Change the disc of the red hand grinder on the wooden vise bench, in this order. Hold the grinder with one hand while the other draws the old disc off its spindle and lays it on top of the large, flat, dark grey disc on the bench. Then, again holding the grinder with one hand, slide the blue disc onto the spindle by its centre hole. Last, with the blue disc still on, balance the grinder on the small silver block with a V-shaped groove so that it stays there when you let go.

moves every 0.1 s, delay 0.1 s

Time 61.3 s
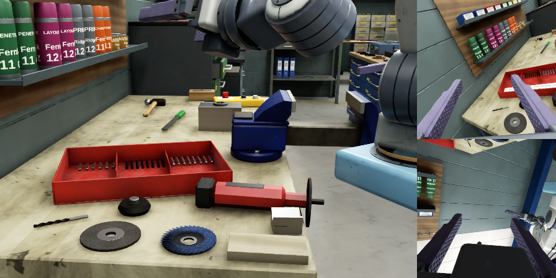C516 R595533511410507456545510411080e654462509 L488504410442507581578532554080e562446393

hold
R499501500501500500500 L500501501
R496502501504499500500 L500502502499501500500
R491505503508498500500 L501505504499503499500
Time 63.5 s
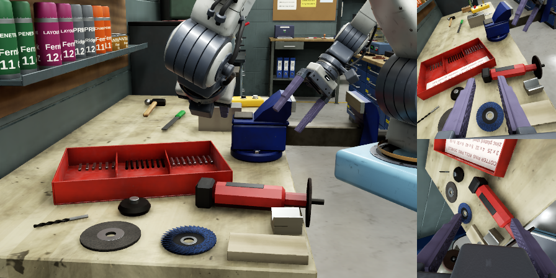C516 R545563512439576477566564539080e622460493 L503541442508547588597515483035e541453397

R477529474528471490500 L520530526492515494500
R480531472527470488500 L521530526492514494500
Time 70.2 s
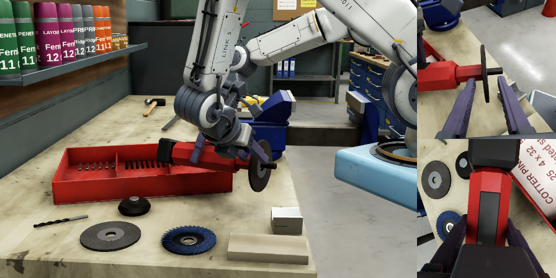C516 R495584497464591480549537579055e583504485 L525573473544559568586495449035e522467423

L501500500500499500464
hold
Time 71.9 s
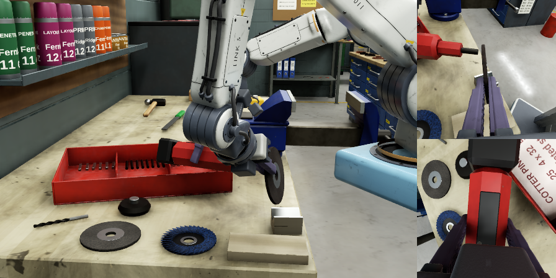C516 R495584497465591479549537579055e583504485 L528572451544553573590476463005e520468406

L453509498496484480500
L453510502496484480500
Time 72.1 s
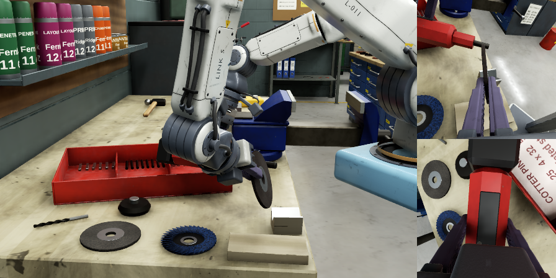C516 R495584497465591479549537579055e583504485 L521573448543549575589465472005e516472403

L452510503496484480500
L452510503496484480500
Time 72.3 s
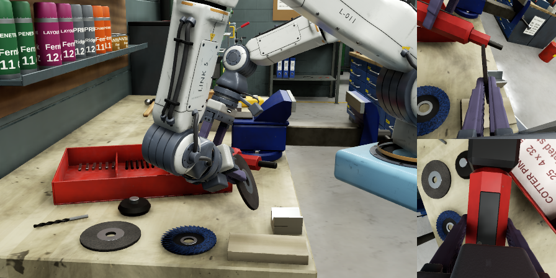C516 R495584497465591479549537579055e583504485 L513575448542546578587454481005e512477401

L452510503496484480500
L452510503496485480500
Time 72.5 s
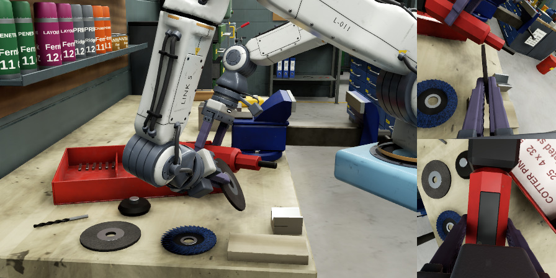C516 R495584497465591479549537579055e583504485 L505577449540544581583445489005e509482401

L452510503496485480500
L452510503496484480500
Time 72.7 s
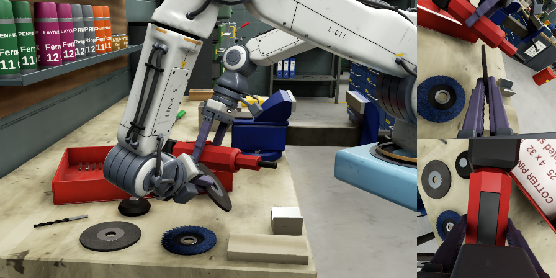C516 R495584497465591479549537579055e583504485 L498579449538541583576435497005e506487400

L452511503496484480500
L452511503496484480500
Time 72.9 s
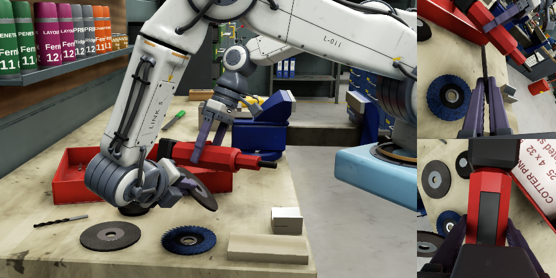C516 R495584497465591479549537579055e583504485 L490580450535539585568427505005e504492400

L451511503496484480500
L451510503495484481500
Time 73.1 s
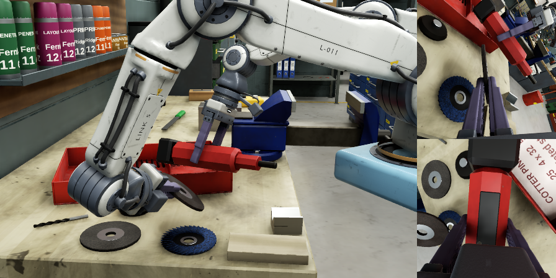C516 R495584497465591479549537579055e583504485 L482582450532537587559420512005e502497399

L452510503495484481500
L452511503496484480500
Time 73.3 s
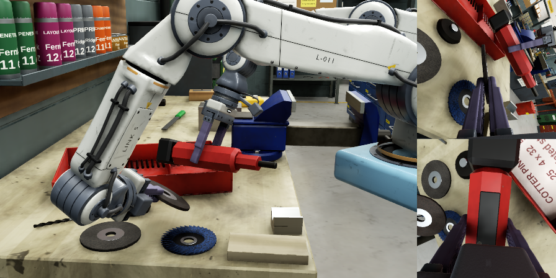C516 R495584497465591479549537579055e583504485 L474584450528536589548415519005e500503399

L452511503496484480500
L452512502496484480500
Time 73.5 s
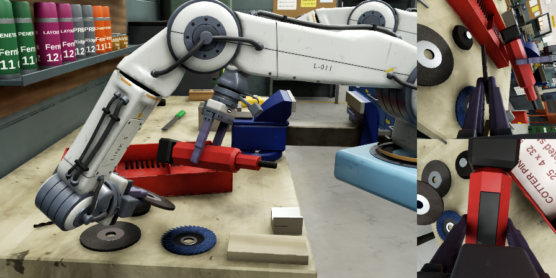C516 R495584497465591479549537579055e583504485 L466586451524536590537411525005e499508399

L457517502496486482500
L465523501497488484500
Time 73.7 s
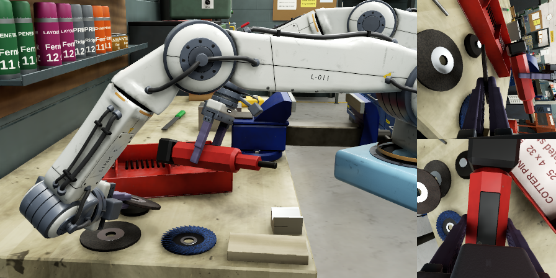C516 R495584497465591479549537579055e583504485 L458588451521535591524408530005e498515399

L478528501498491489500
L488528501499494493500
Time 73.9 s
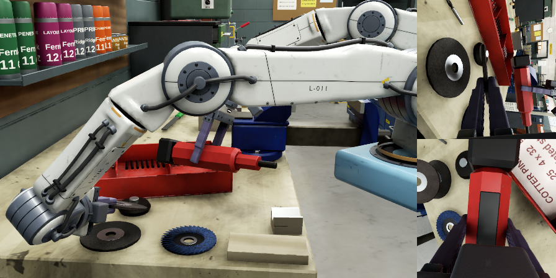C516 R495584497465591479549537579055e583504485 L452591451518535592513407533005e497522399

L496523500
L499517500500498499500
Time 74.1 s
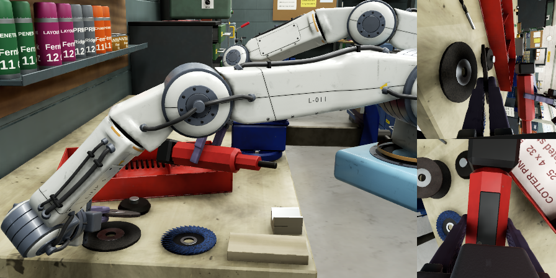C516 R495584497465591479549537579055e583504485 L449596451516535592507406534005e497529399

hold
L500504499
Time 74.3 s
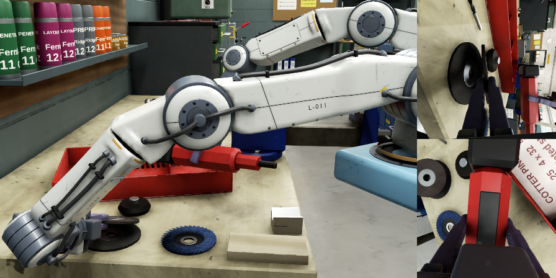C516 R495584497465591479549537579055e583504485 L449599452515535593505406534005e497532399

hold
hold
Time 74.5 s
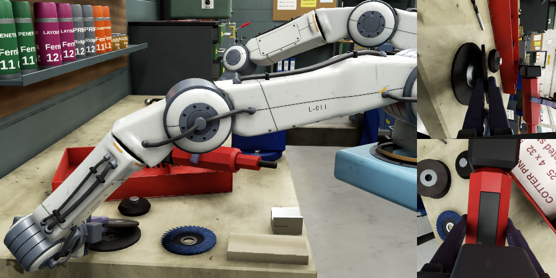C516 R495584497465591479549537579055e583504485 L448600452514535593506406535005e497533399

L501499500
hold
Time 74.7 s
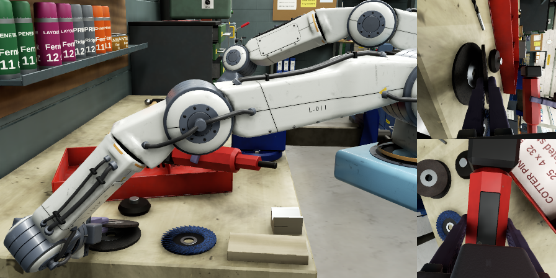C516 R495584497465591479549537579055e583504485 L448601451514535593505406534005e497533399

hold
hold
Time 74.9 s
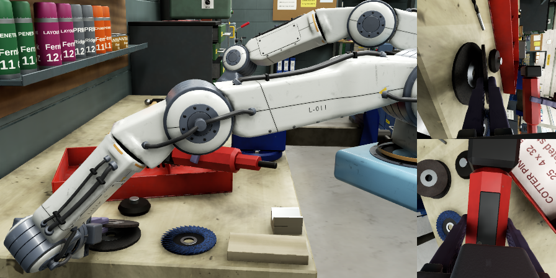C516 R495584497465591479549537579055e583504485 L449601451514535593505406534005e497533399

hold
L501500500500500500537
hold
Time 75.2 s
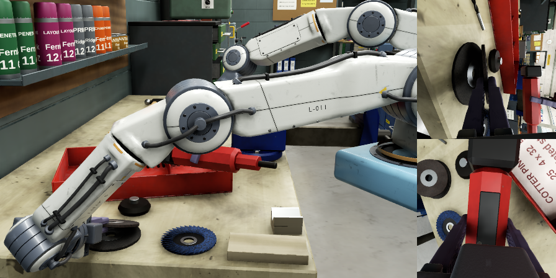C516 R495584497465591479549537579055e583504485 L449601451514535593506406535005e497533399

hold
L500499500
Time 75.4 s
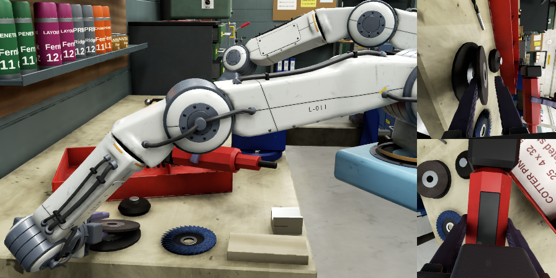C516 R495584497465591479549537579055e583504485 L449601452514535593506406535041e497533399

hold
L500499499498500500500
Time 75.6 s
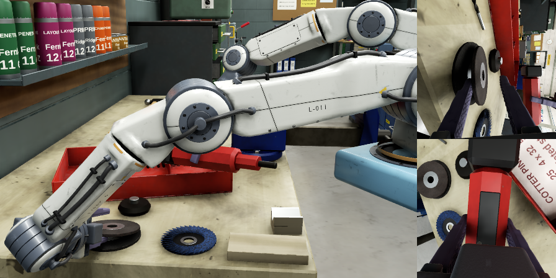C516 R495584497465591479549537579055e583504485 L449601452514535593506406535042e497533399

L500501499495500501500
L500502498489500502500
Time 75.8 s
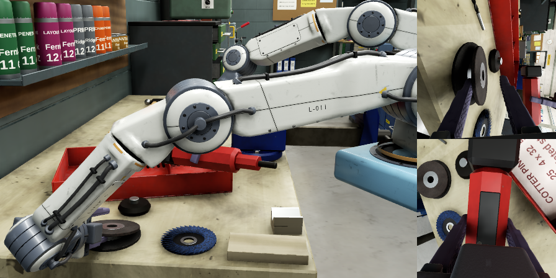C516 R495584497465591479549537579055e583504485 L449601452514535592505406535042e497533399

L500503498484500503500
L500503497479500503500
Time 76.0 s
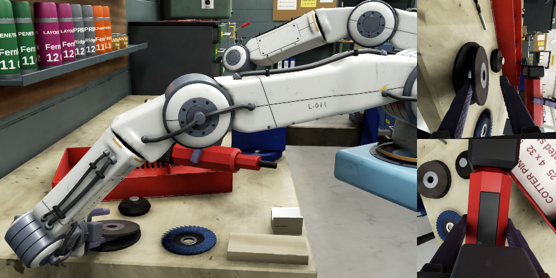C516 R495584497465591479549537579055e583504485 L449601451514539591506408539042e497530400

L500504497476500504500
L500505496475500504500
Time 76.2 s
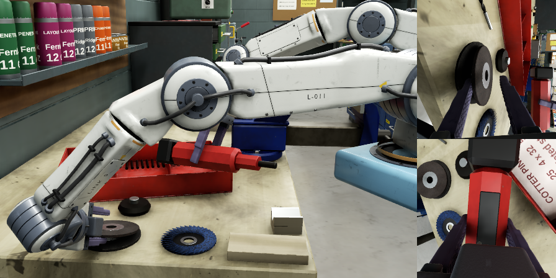C516 R495584497465591479549537579055e583504485 L448602451513549586507413548042e497524401

L500505496475501504500
L500505495475501504500
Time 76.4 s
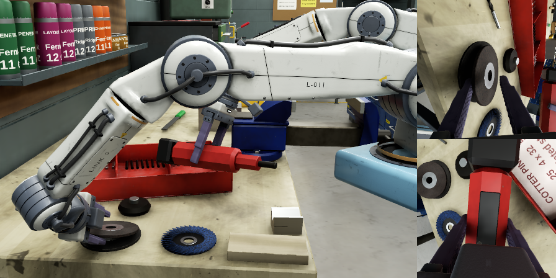C516 R495584497465591479549537579055e583504485 L448603450512561579509420560042e497517404

L500504495476500504500
L499502492480500504500
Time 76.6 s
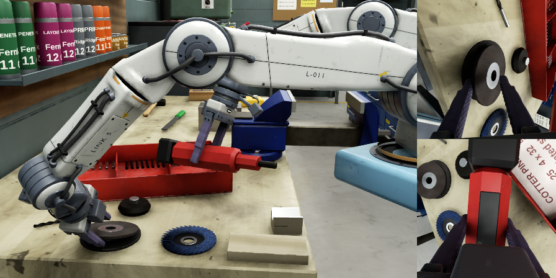C516 R495584497465591479549537579055e583504485 L448604450511571570511430570042e497511407

L498500490486500503500
L497493486494500501500
